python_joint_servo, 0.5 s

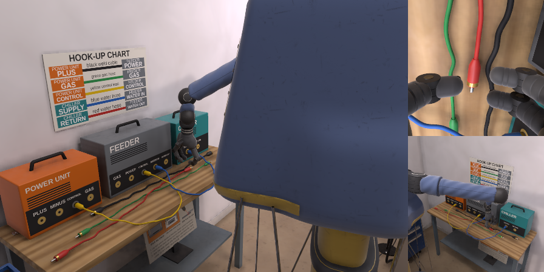R joints 76 75 -106 104 -59 -22 131, 607 -628 58, 12 -16 -98, 96 -25 16, 28, tips 0 -26 159, 15 25 160, -15 24 160. Torso joints 871. Base. Camera -77 784 719, 36 -88 -31, -93 -38 -1
arm.servo_j([1.323, 1.305, -1.856, 1.812, -1.034, -0.383, 2.294])
arm.gripper.move(0.028)
arm.move_thumb(0.000, -0.026, 0.159)
arm.move_index(0.015, 0.025, 0.160)
arm.move_middle(-0.015, 0.024, 0.160)
torso.move(0.871)
base.move(0.000, 0.000, 0.000)

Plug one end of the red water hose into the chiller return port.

arm.servo_j([1.312, 1.283, -1.881, 1.760, -1.009, -0.360, 2.343])
arm.gripper.move(0.029)
arm.move_middle(-0.015, 0.025, 0.160)
